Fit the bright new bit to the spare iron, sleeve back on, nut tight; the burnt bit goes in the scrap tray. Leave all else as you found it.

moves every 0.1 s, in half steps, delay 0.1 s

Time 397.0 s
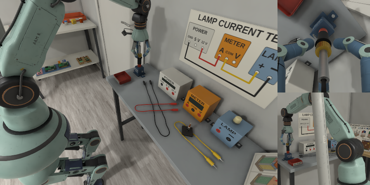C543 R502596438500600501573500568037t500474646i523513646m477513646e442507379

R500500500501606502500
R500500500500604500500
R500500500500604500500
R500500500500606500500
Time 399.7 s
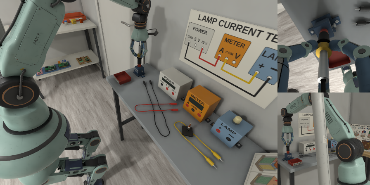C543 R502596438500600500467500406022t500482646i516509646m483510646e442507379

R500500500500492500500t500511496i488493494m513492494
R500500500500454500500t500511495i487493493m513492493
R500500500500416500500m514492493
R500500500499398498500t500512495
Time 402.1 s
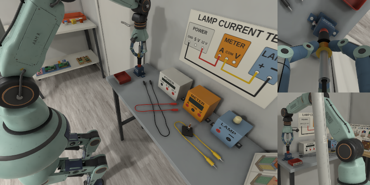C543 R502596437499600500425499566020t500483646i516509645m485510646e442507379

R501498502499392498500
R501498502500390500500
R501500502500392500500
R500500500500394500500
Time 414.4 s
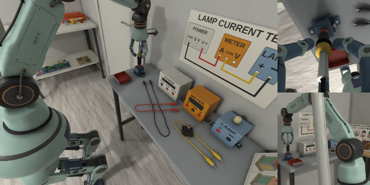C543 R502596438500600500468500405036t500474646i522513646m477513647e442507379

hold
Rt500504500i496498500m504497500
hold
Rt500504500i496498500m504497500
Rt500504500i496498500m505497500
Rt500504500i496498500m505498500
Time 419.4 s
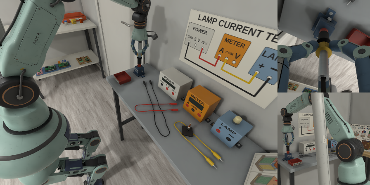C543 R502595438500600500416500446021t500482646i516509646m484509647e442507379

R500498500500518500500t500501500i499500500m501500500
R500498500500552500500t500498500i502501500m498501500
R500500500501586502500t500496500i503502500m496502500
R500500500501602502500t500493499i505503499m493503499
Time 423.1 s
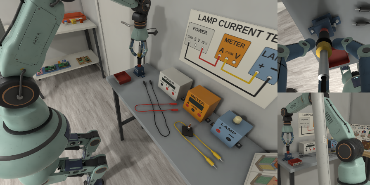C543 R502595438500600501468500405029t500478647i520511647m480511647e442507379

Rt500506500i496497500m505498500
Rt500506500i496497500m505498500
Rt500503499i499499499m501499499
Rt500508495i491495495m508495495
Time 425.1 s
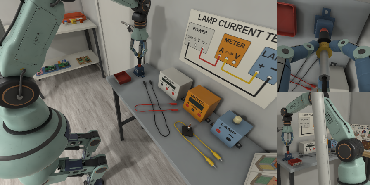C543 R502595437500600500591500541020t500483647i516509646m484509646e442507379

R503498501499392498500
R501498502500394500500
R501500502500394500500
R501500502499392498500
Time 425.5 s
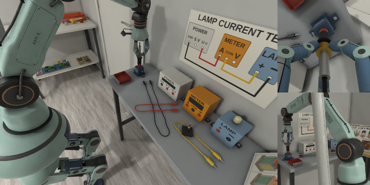C543 R502595437499600500534500594020t500483647i516509646m484509646e442507379

R501498502499392498500
R501498502500394500500
R501500502500394500500
R501500502500394500500
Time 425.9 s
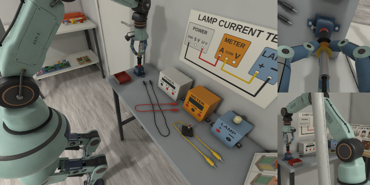C543 R502595437499600500465500594020t500483647i516509646m484509646e442507379

R498500501500394500500
R498500501502394499500
R500500500501392497500
R500500500499392498500
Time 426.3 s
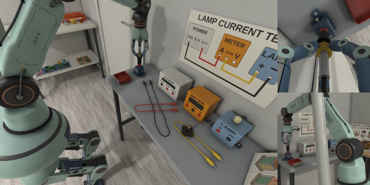C543 R502595437499600501409499541020t500483647i516509646m484509646e442507379

R498500501499392498500
R498500501500394500500
R498498501500402500500
R500500500500438500500
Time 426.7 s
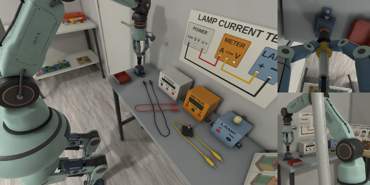C543 R502595438499600500410500456020t500483647i516509646m484509646e442507379

R500500500500476500500
hold
hold
Rt500513494i484492492m515491492
Rt500504498i494497498m505497498
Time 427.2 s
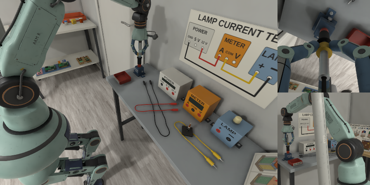C543 R502595438499600500416500446020t500483647i516509646m484510646e442507379

Rt500499500i501500500m499501500
Rt500497500i503501500m497502500
Rt500495500i504502500m496502500
Rt500492500i506504500m493504500
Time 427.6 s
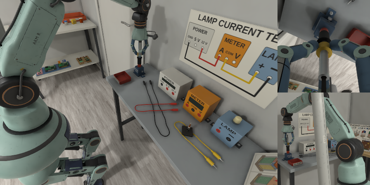C543 R502595438499600500416500446024t500481647i518510647m483511646e442507379

Ri504503500m496502500
Rt500496500
R500498500
R500488500t500501500
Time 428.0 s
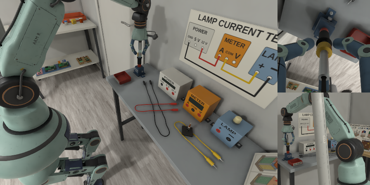C543 R502595438499600500416500446036t500473647i522513647m478513646e442507379

R500476500
R499472498
R497478499
R500488500
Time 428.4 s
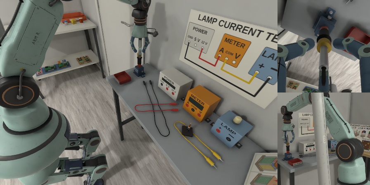C543 R502591438499600501416500446036t500474647i523513647m478513646e441506378

hold
hold
R500500500
Rt500506500i495497500m504498501
hold
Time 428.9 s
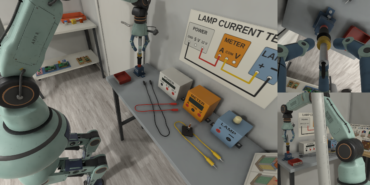C543 R502589438499600500416500446036t500474647i523513647m478513646e441506378

Rt500506500m504498500
Rt500506500i495497500m505497500
Rt500506500i495497500m505497500
Rt500506500i495497500m505497500
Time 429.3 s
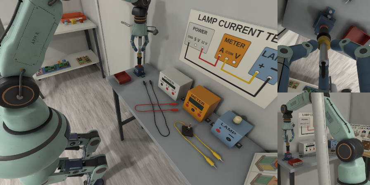C543 R502589438499600500416500446022t500482647i517510647m482510647e441506378

Rt500506500i495497500m505497500
Rt500506500i495497500m505497500
Ri495497500m505497500
Rt500501499i499499499m505497499
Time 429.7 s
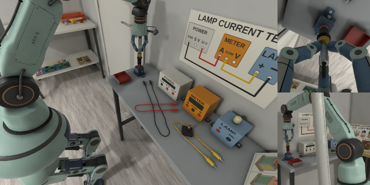C543 R502589438499600501416500446011t500488648i512507647m487508647e441506378

Rt500505497i495497497m505497497
Rt500510494i489494493m510494493
R500500500t500513493i485492491m513492491
Rt500511495i488493494m510494494
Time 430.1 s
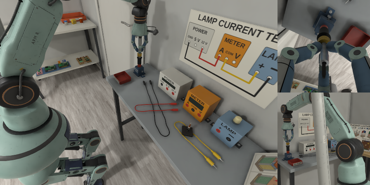C543 R502589438499600500416500446009t500489647i512506647m489507647e441506378

R500498500
R500492500t500510496i489494494
R500488500
R498490501
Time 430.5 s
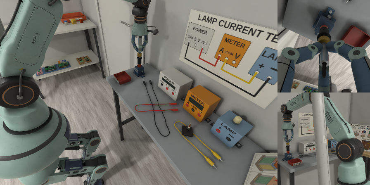C543 R502588438499600500416500446008t500490647i511506647m489507647e441506378

R498494501
hold
R499498498t500511494i487493492m512493493
R499498498m512492493
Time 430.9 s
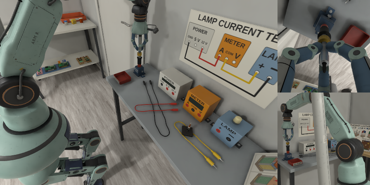C543 R502587438499600500416500446008t500489647i511506647m489507647e441506378

R500496500
R500488500t500512494i486492492m513492492
R497480499
R497472499
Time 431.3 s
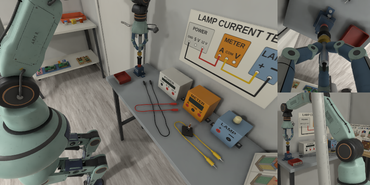C543 R502586438499600500416500446007t500490647i511506647m489507647e441505378

R500466500t500513493i485492491m514491491
R500466500i484492491
R497474499
R497486499
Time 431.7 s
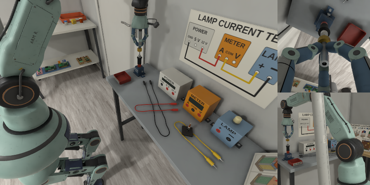C543 R502580438499600501416500446007t500490647i511506647m489506646e440505377

R500494500
hold
hold
R503518503
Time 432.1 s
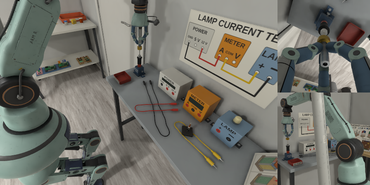C543 R502578438499600501416500446007t500490647i511506647m489506646e440504377

R504532505
R497522499
R491502493
R497490497
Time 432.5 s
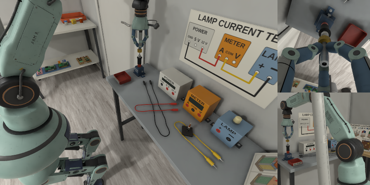C543 R502582438499600500416500446007t500490647i510506647m489506646e440504377

R503490503
R501486504
R497482499
R497486497
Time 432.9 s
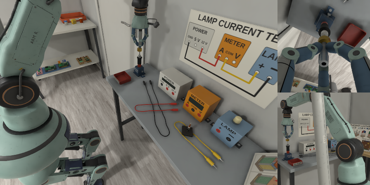C543 R502580438499600500416500446007t500489647i510506647m489506646e440504377

hold
hold
R500480500
R500460500
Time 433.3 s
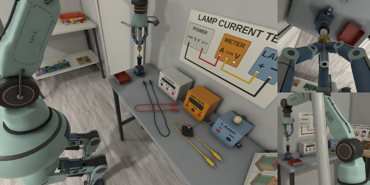C543 R502578438499600500416500446007t500489647i510506647m489506646e439504377

R500444500i485491490
R498440494502502499500
R495458465510508492500
R491486433517514483500
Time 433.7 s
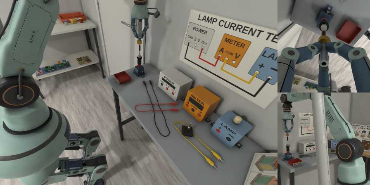C543 R502567437501600502415502448007t500489647i510506646m489506646e436500373

R486518415522516479500
R488544419524518478500
R490562425523518476500
R490570431518516476500
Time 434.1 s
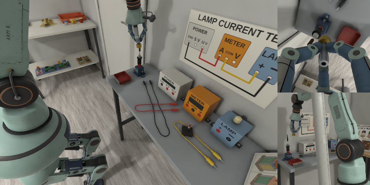C543 R500572420518597517411523461007t500489647i510506646m489506646e420489355

R490578437509518486500
R493586443502518499500
R496590452492516512500
R497590460484514524500
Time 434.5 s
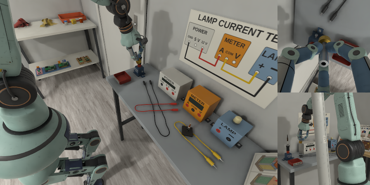C543 R499590407527594520409531474007t500489647i510506646m489506646e419488353

R500592468481514529500
R501594474481514529500
R501588480482512526500
R502578488485508523500
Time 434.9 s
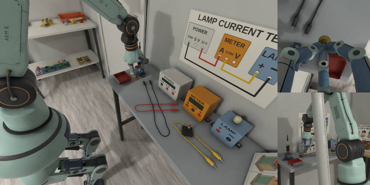C543 R498607400510599507403512480007t500489647i510506646m489506646e430493360

R500556496491504514500
R499532498
R500520500
R500516500
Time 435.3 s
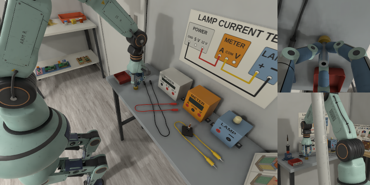C543 R498620398499600499401499484007t500489647i510506646m489506646e441500365

R500510500
hold
hold
Rt500507497i492495496m508496496
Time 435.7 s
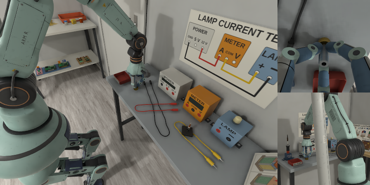C543 R498622398499600499401499484007t500489647i510506646m489506646e442501366

Rt500501500i499500500m501500500
Rt500498500i502501500m498501500
Rt500496500i503502500m496502500
Rt500489499i508504499m492504499
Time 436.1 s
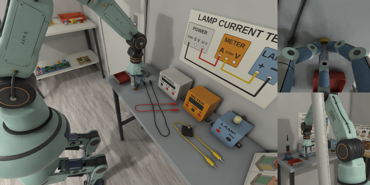C543 R498622398499600499401499484012t500487647i512507647m487508647e442501366

Rt500489499i508505499m492504499
Rt500493500i505503500m496502500
Rt500498500
R500490500t500501500
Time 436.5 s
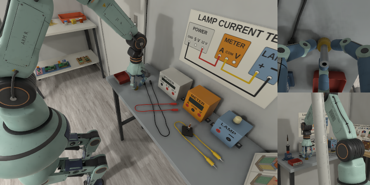C543 R498622398499600499401499484028t500477647i519511646m481511646e442501366

R500474500
R500458500
R500448500
R500436504504498494500
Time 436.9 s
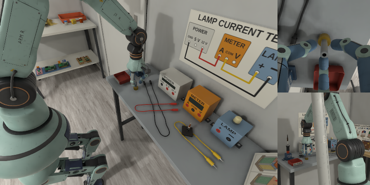C543 R498616398499600499401499484027t500478647i519511647m481511646e439499364

R498422512511498483500
R498412522516496474500
R500408532519494471500
R503410542519490473500
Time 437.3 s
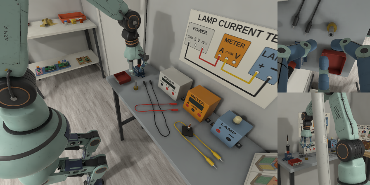C543 R498596403516598510403518482027t500478647i519511647m481511646e424490356

R503418551519488477500
R507422562511488489500
R510428569497488508500
R512440579485488521500
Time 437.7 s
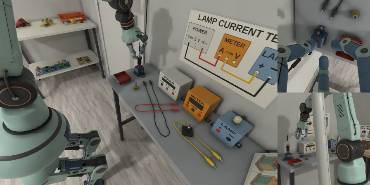C543 R499580414524595519407528476027t500478647i519511647m481511646e418488353

R513452583480488525500
R512470585478488526500
R511496584477488524500
R510524565483492517500
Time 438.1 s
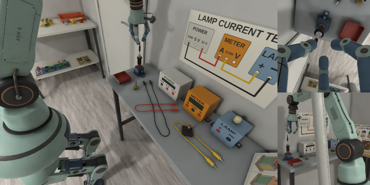C543 R501571432505600506407507465027t500478647i519511647m481511646e432496367

R506548532492496507500
R500554504
R497550499500500500500
R500536500
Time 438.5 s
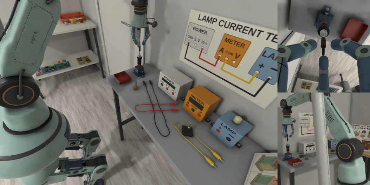C543 R502582438500600500407499462027t500478647i519511647m481511646e440505378

R502518499
hold
R500500500
hold
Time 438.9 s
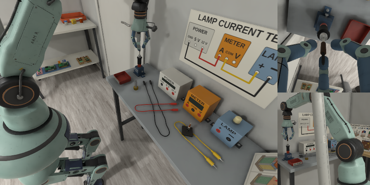C543 R502584438500600500407499462027t500478647i519511647m481511646e440505378

Rt500505500i496498500m504498500
hold
Rt500505500i496497500m504498500
Rt500505500i496497500m504498500
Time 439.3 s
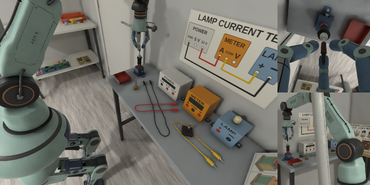C543 R502584438500600500407499462019t500483647i516509647m485509647e440505378

Rt500505500i496497500m504498500
Rt500505500i495498500m504497500
Rt500505500i495498500m504497500
Rt500505500i495498500m504497500
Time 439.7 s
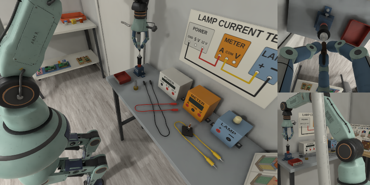C543 R502584438500600500407499462009t500489647i511507647m489506647e440505378

Rt500500499i495497500m505498500
Rt500503499i496497498m504498498
Rt500508495i490494493m510495493
Rt500513493i485491489m515491489
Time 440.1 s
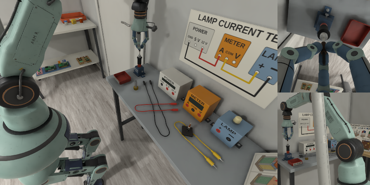C543 R502584438500600500407499462006t500489647i510505648m490505647e440505378

R500492500t500514492i484491489m516491489
R500478500t500513493m515491490
R498466501
R498462501
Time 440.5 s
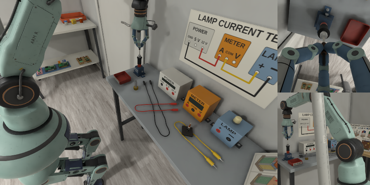C543 R502581438500600500407499462004t500491646i509505646m491505646e440505378

R486470492505500496500m515490490
R465486477512498491500
R445508464519498484500
R436534458522496480500
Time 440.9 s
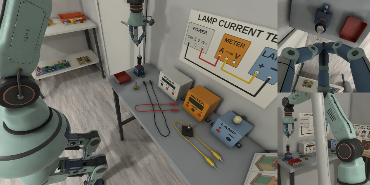C543 R496577434506599508408509462004t500491646i509505646m491505646e431496368

R439554460524496480500
R445568464525496482500
R451578468524496480500
R459584473524498478500
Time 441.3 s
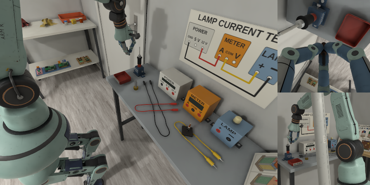C543 R485589427519595524411527462004t500491646i509505646m491505646e420489357

R465586477522498479500
R473586481518500480500
R480578488
R490562495500500500500
